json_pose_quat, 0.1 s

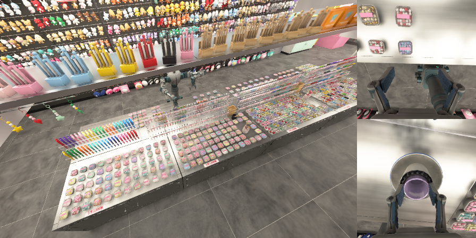R 710 -201 109, -2 1 -100, 19 -98 -1, 55. L 449 227 230, 0 0 -100, 0 -100 0, 96. Base. Camera 2189 -590 1488, -66 18 -73, 33 94 -6
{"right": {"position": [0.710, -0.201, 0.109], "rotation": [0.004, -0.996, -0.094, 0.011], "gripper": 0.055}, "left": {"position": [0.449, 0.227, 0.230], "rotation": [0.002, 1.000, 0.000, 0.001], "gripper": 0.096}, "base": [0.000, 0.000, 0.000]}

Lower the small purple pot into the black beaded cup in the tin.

{"right": {"position": [0.710, -0.202, 0.105], "rotation": [0.004, -0.996, -0.093, 0.011], "gripper": 0.050}, "left": {"rotation": [0.002, 1.000, 0.000, 0.002]}}
